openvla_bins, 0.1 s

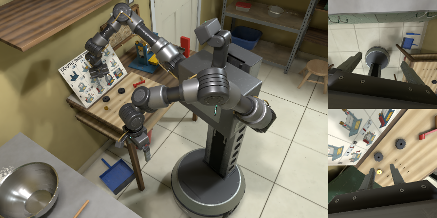R -380 -167 1613, 8 64 77, 92 -33 18, 42. L -104 167 1062, 5 68 73, -65 -53 54, 110. Base. Camera 1213, -5 -68 -73

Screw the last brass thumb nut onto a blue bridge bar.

129 149 128 125 116 116 98 128 128 128 128 128 128 255 128 128 128
